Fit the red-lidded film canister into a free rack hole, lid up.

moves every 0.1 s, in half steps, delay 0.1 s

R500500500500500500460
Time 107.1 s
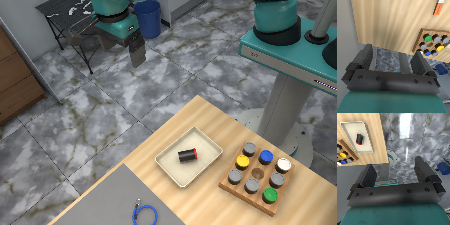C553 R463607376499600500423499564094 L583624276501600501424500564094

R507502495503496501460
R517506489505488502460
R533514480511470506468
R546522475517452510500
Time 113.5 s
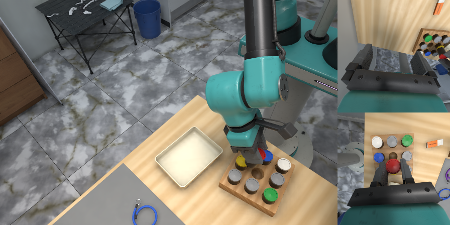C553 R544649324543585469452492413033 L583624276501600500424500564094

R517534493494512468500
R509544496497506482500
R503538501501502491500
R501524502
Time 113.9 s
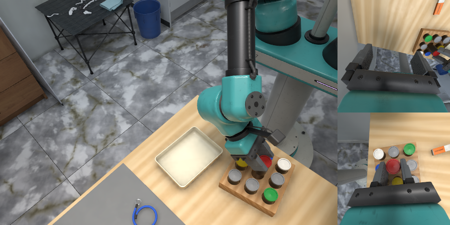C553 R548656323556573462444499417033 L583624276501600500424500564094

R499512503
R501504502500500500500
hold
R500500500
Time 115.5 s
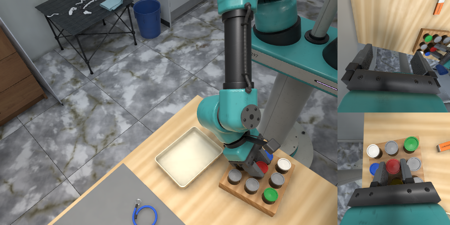C553 R547663323555574462444499417033 L583624276501600500424500564094

R500510500
R500510500
R500510500
R500510500
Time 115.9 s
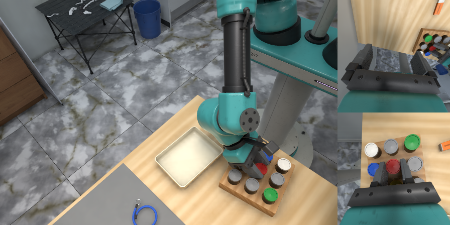C553 R547666323555574462444500417033 L583624276501600500424500564094

R500508500
hold
R500502500
hold
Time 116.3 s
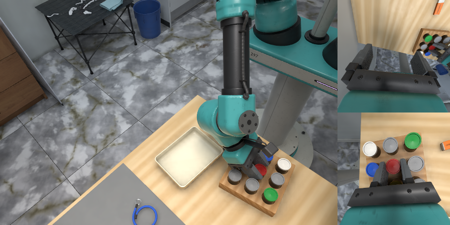C553 R547667323555574462444499417033 L583624276501600500424500564094

hold
R500502500500500500510
R500502500500500500503
R500498500
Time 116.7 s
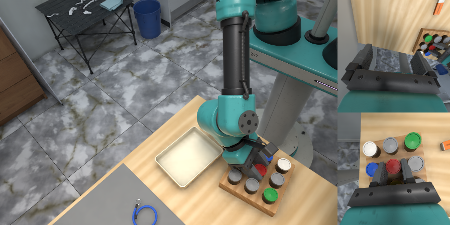C553 R547667323555574462444499417040 L583624276501600500424500564094

R500490500
R498478501
R496460501
R493444505
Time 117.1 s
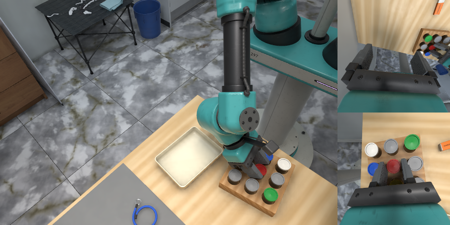C553 R547665323555574462444499417036 L583624276501600501424500564094

R487436512
R479432517
R470436521
R466448522
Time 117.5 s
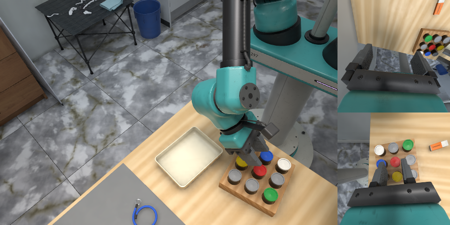C553 R543650326555574462444499417036 L583624276500600501424500564094

R473464519
R485478510
R493492505
hold
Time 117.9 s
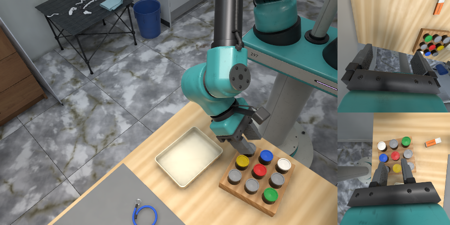C553 R539643329555574462444499417036 L583624276500600501424500564094

hold
hold
hold
hold
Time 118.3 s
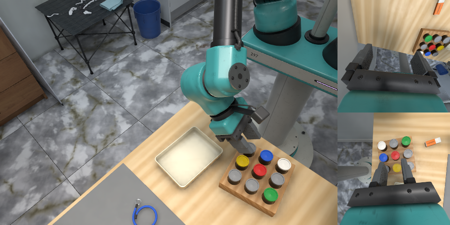C553 R538643329555574462444499417036 L583624276501600500424500564094

hold
hold
hold
hold
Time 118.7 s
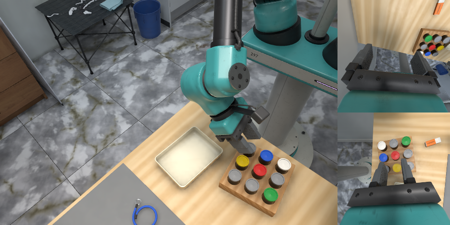C553 R538643329555574462444499417036 L583624276501600500424500564094

hold
hold
hold
hold
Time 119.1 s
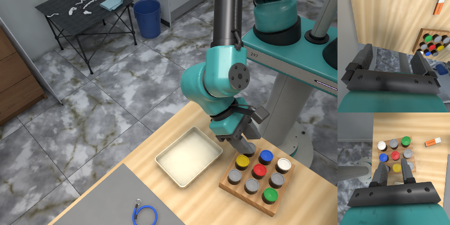C553 R538643329555574462444499417036 L583624276501600500424500564094

hold
hold
hold
hold
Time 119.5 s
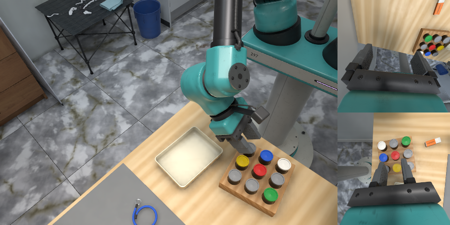C553 R538643329555574462444499417036 L583624276501600500424500564094

done
